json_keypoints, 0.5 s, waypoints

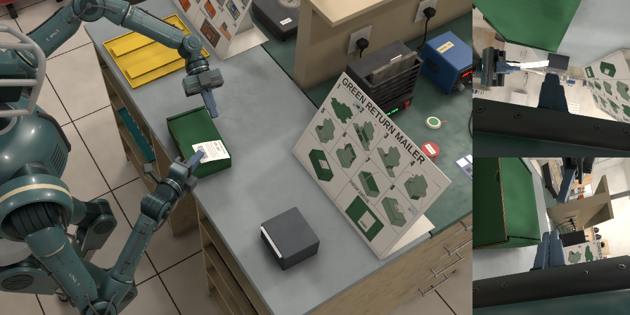R 485 -117 979, 78 61 -14, 15 4 99, 0. L 572 -5 999, 0 -87 -48, 100 0 1, 0. Base. Camera 247 -1022 2278, 21 54 -82, 93 -38 -1
{"right": {"points": [391.1, -189.9, 996.0, 483.0, -116.9, 968.9, 486.0, -116.1, 988.9]}, "left": {"points": [571.4, 99.5, 1056.9, 581.5, -5.5, 998.9, 561.5, -5.4, 998.7]}, "base": [0.0, 0.0, 0.000]}

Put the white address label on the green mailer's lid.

{"right": {"points": [374.7, -103.6, 989.2, 466.8, -32.7, 957.9, 470.5, -31.7, 977.6]}, "left": {"points": [571.3, 99.7, 1056.7, 581.5, -5.3, 998.6, 561.5, -5.3, 998.5]}}
